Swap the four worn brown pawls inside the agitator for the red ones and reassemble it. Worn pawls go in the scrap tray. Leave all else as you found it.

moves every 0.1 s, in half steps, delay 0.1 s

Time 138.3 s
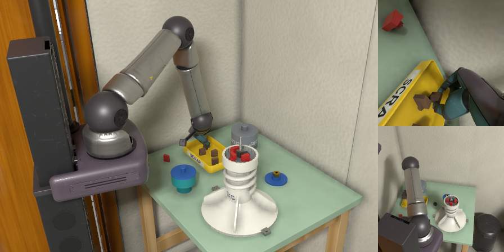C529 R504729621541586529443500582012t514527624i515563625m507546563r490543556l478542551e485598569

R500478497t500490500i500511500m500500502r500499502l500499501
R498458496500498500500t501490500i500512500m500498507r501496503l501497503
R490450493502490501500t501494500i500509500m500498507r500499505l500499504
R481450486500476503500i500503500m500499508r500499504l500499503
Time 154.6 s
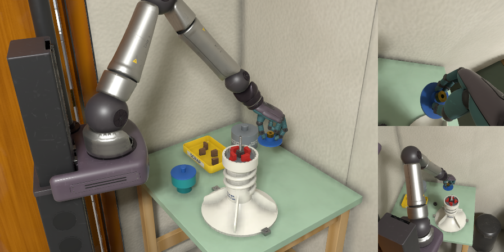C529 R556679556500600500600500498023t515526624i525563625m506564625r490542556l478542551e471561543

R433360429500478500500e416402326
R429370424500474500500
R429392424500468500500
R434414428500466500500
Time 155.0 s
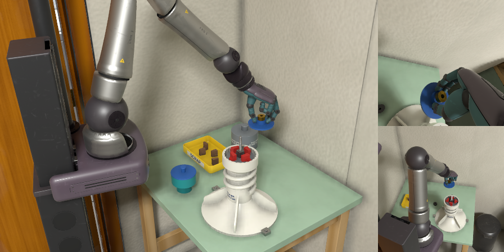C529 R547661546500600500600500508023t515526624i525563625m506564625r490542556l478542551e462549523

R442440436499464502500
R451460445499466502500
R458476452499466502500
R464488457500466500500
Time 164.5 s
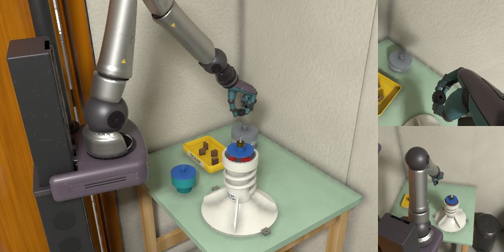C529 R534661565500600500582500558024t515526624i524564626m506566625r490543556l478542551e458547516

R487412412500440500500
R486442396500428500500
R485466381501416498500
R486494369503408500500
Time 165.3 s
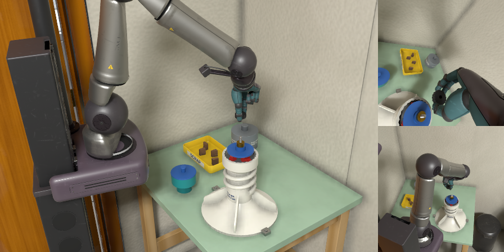C529 R530652532501600499516501599024t515526624i524564626m506566625r490543556l478542551e458546502

R495550459502462501500
R497538480
hold
hold
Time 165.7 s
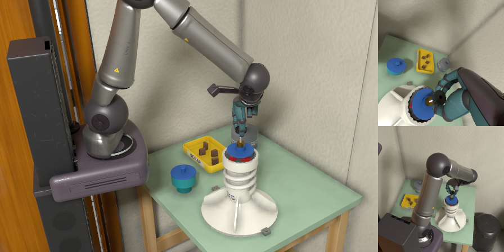C529 R529660526500600500495500600024t515526624i524564626m506566625r490543556l478542551e468549499

hold
hold
R497502500
R497504500
R497510500
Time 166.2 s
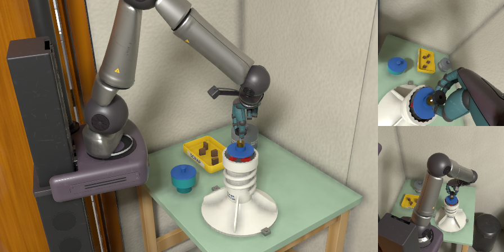C529 R529660525500600500494500600024t515526624i524564626m506566625r490543556l478542551e470550499

R498514499
R498518499
R498522499
R498520499
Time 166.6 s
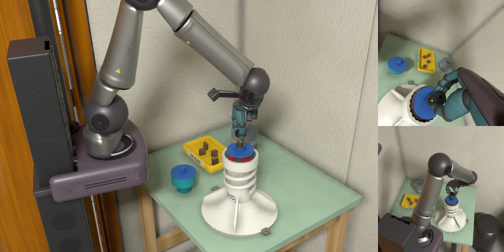C529 R529662525500600500494500600024t515526624i524564626m506566625r490543556l478542551e471550499

R498516499500504500500
R498510499500522500500
R497504500500548500500
R498500499498580499500
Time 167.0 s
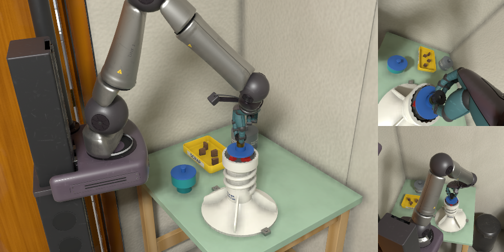C529 R529666526500600500500500600024t515526624i524564626m506566625r490543556l478542551e471551498

R500500500498602499500
R500500500498612499500
R498500499500606500500
R497502498500576500500
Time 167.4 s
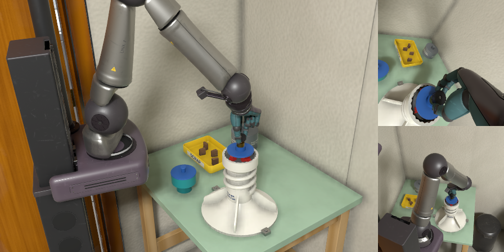C529 R529666526500600499543500590024t514525624i524564625m506565625r490543556l478542551e463548500

hold
hold
hold
hold
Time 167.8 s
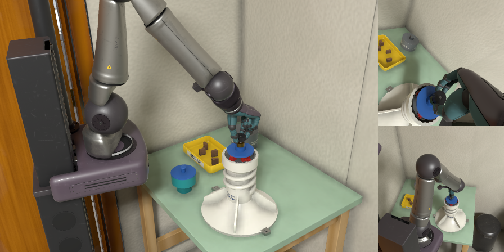C529 R529666526500600500570500572024t513525624i524564625m506566625r490543556l478542551e457546501

R498500499500500500500
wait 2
R502500501t503515496i498492497m500494497
R505498504t501505499i499497499m500498499
R508498506t500499500i500501500m500501500
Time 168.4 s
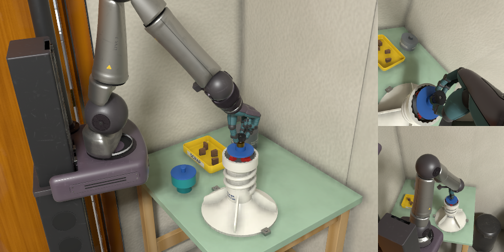C529 R530666526500600500570500571025t514525624i524564625m506566625r490543556l478542551e457546502

R511498513t500497500i500504500m500504500
R503498534500494500500t500497499i500506500m500506500
R498500558500490500500t501493499i500513500m500511500r500498504l500498504
R511500567500486500500t502495499r500499503l500499503
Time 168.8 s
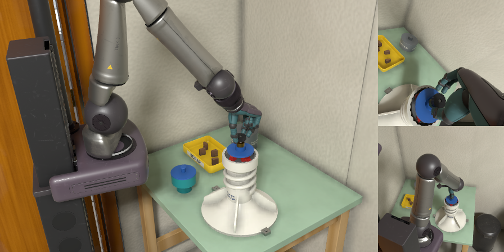C529 R530665528500600499570501572039t512515624i524568625m506570625r490543556l478542551e458546502

R534500556501486498500t504500500r500498507l501498506
R555498523501484498500t503504500r500499504
R562498486501484498500t500507500r500500504l500500503
R544498453501484498500t496509500r500500502l500500502
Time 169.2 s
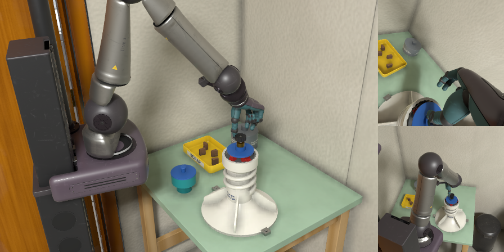C529 R534666536500600500564500577054t523509624i524577625m506577625r490541562l479539557e462547503

R516500433501484498500r500500502l500500502
R474502440500482500500t488497501
R439504466500482500500t488488502r500500502
R427504509500482500500t493484502r500499501
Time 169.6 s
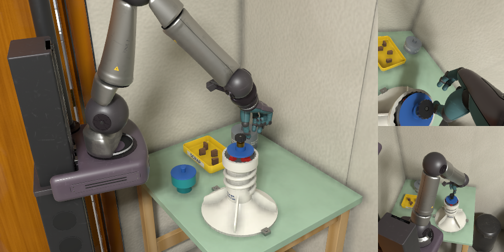C529 R538665528500600500558500581035t513527622i524577625m506577625r490541565l478539559e466548501

R436502545500482500500t500485502r500499501
R473500565500484500500t506491501
R512500563502484501500t510499501e527508517
R546500535502484501500t510506501
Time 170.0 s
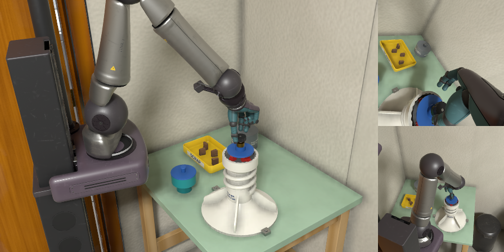C529 R529666533500600499550501586060t508502624i524577625m506577625r490540566l479539559e462547501

R563500501501484498500t506513501
R553500464501484498500t498516500
R530500441500484497500t493517500
R493500438500482497500t484514500
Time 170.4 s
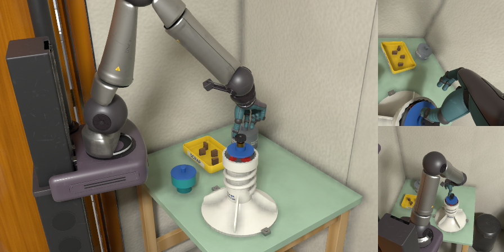C529 R535666535499600500543501590047t538515623i524577625m506577625r490540566l479539559e469549502

R463500452500480497500t479506501
R446500483500480497500t475495502
R447502516500480497500t474485503
R474504543500482497500t476481502
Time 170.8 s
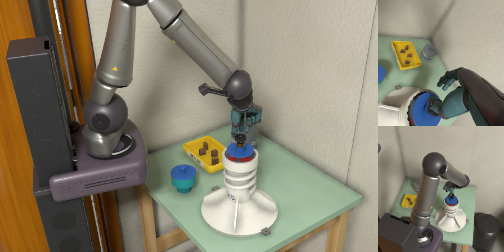C529 R529665530499600500536501593034t527529622i524577625m506577625r490540566l479539559e466548501

R507504555501482498500t475486499
R542502538500482500500t481490498
R565502510500482500500t483497498
R567500472501482498500t482504498
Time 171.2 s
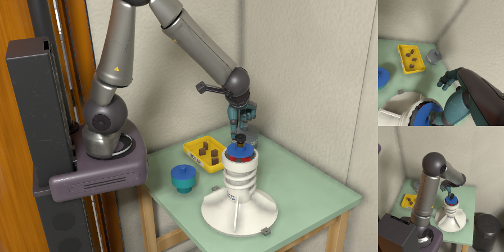C529 R529666538499600500528501596057t518506624i524577625m506577625r490540566l479539559e467549502

R551500443501482496500t476508498
R515502432501480496500t472504498
R467506437501480498500t478490497
R434500482503480500500t504498501
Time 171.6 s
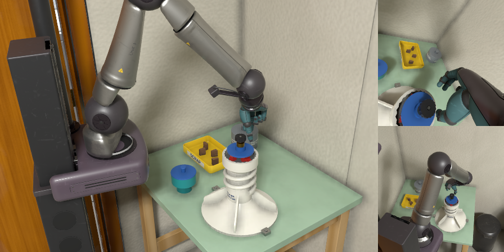C529 R535666531500600499521501598047t500516622i524577625m506578625r490540566l479539559e472551500

R428498522501482498500t514501502
R454498551500482500500t516501503
R486500564499482502500t517505502
R527500554499484502500t513513501
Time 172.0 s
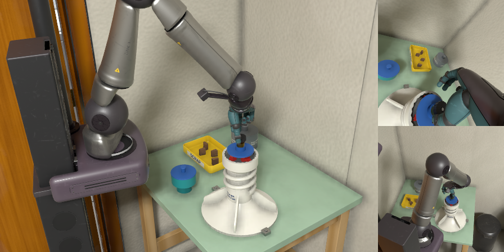C529 R526666532500600500511500599058t510504624i524577625m506578625r490540566l479539559e468549500

R558502529500484500500t506516500
R565500488501484498500t499513499
R548502453501484498500t494507499
R508502434500484500500t492500500
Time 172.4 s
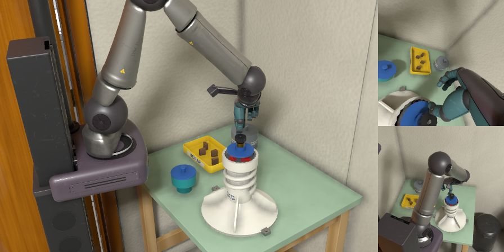C529 R532666537500600500502500600037t524526623i524578625m506578625r490540566l479539559e474551501

R471502435500486500500t492492501
R459502451500490500500t496486502
Rt502482503
Rt510484502
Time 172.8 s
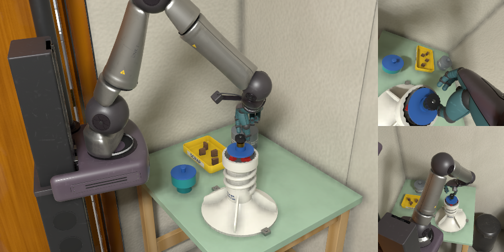C529 R531666529501600500495500600040t505523623i524577625m506578625r490540566l479539559e475552498

Rt511491501
Rt508496500
Rt502502500
R496500499t499505500
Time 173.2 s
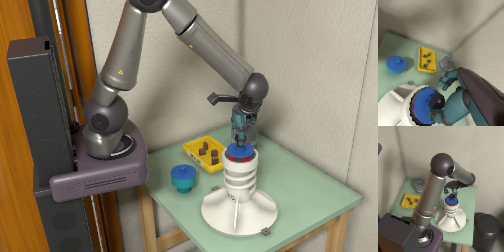C529 R529666528500600500495500600052t517511624i524577625m506578625r490540566l479539559e474552498

R476498512
R457496528t498503500
R463496552
R486498564t501505500e497498525
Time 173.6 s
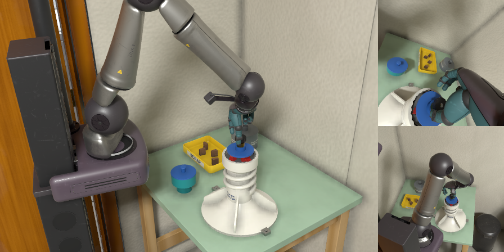C529 R526666530500600500495500600051t514511624i524577625m506578625r490540566l479539559e472551498

R528498557t500508500
R560500533t498509500
R569500493t495508499
R557502455t492502499
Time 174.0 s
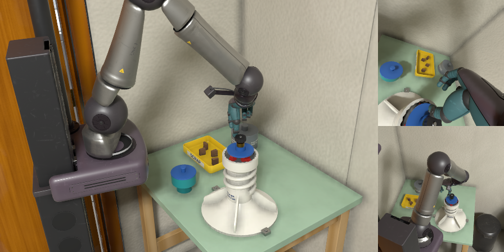C529 R529666538500600500495500600041t521521624i524578625m506578625r490540566l479539559e473551501

R516502437t493497500
R476500434t495492501
R463500452t499490501
R469500471t502490501
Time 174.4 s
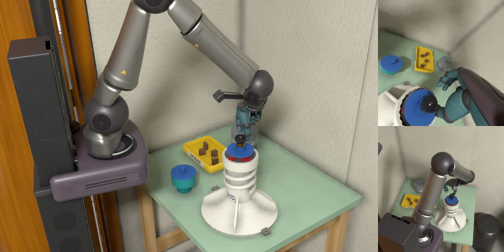C529 R532666530501600500495500600041t507522623i524577625m506578625r490540566l479539559e476552500

Rt507494501
Rt508497501
Rt506500501
Rt502502500
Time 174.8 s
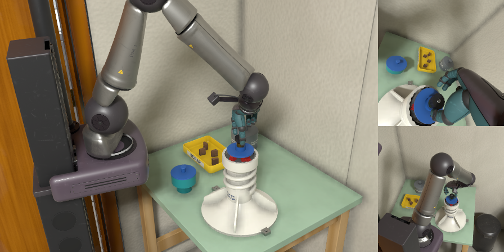C529 R529666528500600500495500600049t515513625i524578625m506578625r490540566l479539559e474552498

R494500501t500503500
R473500513
R455500529
R461498551t500502500
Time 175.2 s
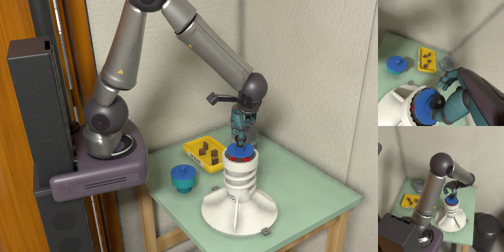C529 R528667528500600500495500600049t514513625i524577625m506578625r490540566l479539559e473551499

R487498567t502506499
R530498558t501508499
R561500534t499509499
R570500491
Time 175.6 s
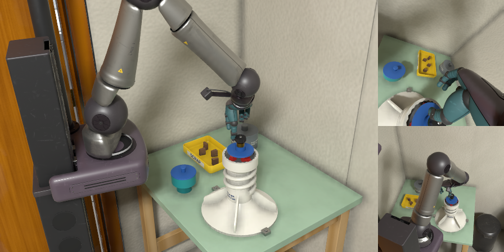C529 R526666537500600500495500600046t520517624i524578625m506578625r490540566l479539559e471550501

R557500455t493501500
R514500436t493496501
R476500434t494491501
R462500453t498490501
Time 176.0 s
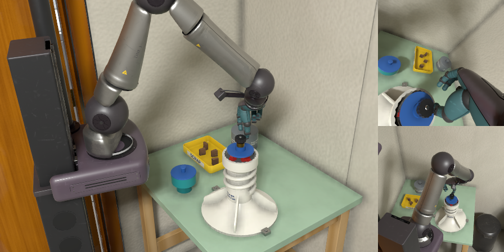C529 R534666532500600500495500600037t512525623i524577625m506578625r490540566l479539559e477553500

R469500471t504487501
Rt510486502
Rt512491502
Rt508497501
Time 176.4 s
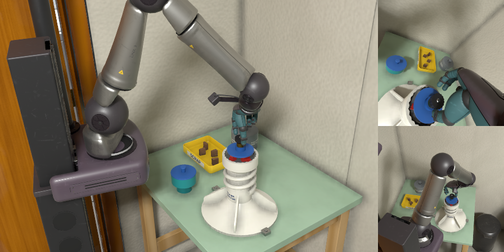C529 R529666528500600500495500600051t514512624i524577625m506578625r490540566l479539559e474552498

Rt502503500
R500500497t499506500i499495500m500496501
R499500492
R498500486t499505500i500495500m500496500
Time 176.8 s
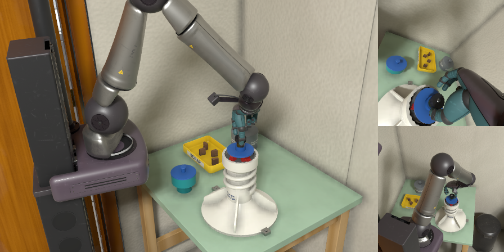C529 R529667528500600500495500600046t516515625i524575625m506576625r490540566l479539559e474552498

R499500484t500505500i500495500m501494500
Rt500505500i500495500
Rt500505500i500495500m500495500
R499498494t500505500i500495500m500494500
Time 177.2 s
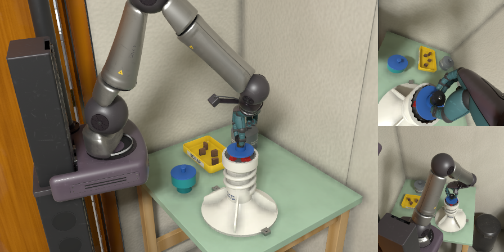C529 R529667526500600500495500600034t515520625i524569625m507570626r490540566l479539559e474552497

Rt500505500i500495500m500494500
Rt500505500i500495500m500495500
Rt500502499i500499499m500498499
Rt501513497i499494498m499493497r500500499l500500499
R498500499t502524492i498489496m499488494r500500497l501500497
Rt503531489i498485495m499484493
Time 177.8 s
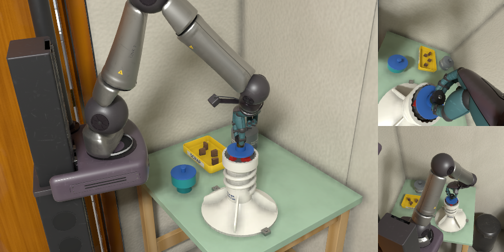C529 R529667526500600500495500600026t516524624i524565625m506566626r490540566l478539559e474552497

Ri498485495r500500497
R500498500500502500500i498485495m499484493r500500497l501500498
R498498499500520500500l500500498
R500498500500542500500t502530489r500500497l500500498
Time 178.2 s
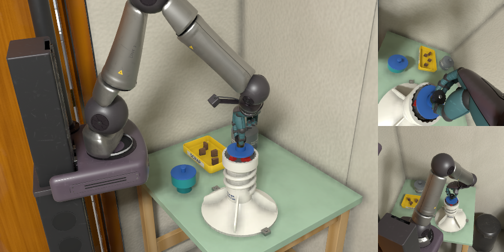C529 R529667525500600500495500600023t516526624i524564625m506565625r490540561l479539555e474552497

R500498500500570500500m500484493r500500497l500500498
R500498500500590500500
R501498498500604500500t506530489r500501498l500501498
R501498498500606500500
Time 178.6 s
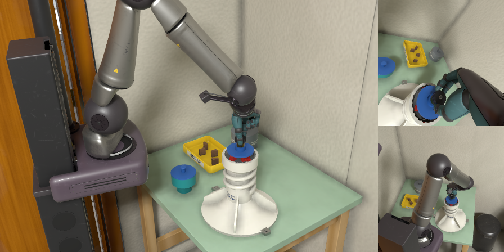C529 R529667526500600500530500595023t511526624i525563625m506565625r491540559l479539553e468549498

R500498497498580499500
Rt510530489r499501499l500501499
Rt512530489
Rt514530489m500483492l500501499
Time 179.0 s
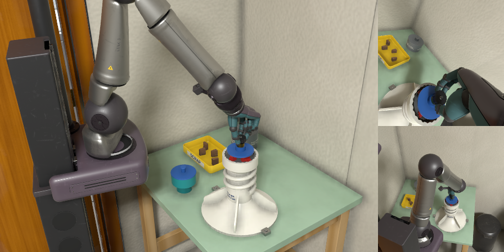C529 R529667526500600500565501576022t508527624i525562625m506566625r490541557l478541552e460546500

Rt515530489r500501499
R502498497501504498500
hold
Rt516531488i496486495m498482492r500501499
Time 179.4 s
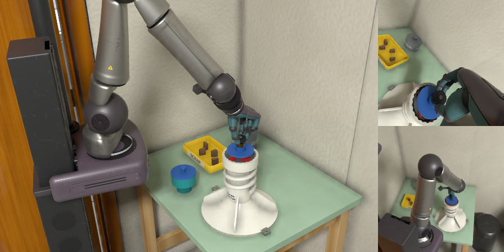C529 R529667526500600500566500575022t509527624i526562625m507566625r490542556l478542551e459546500

R500498497500502500500
hold
hold
R501496498t512523493i496489496m500487495
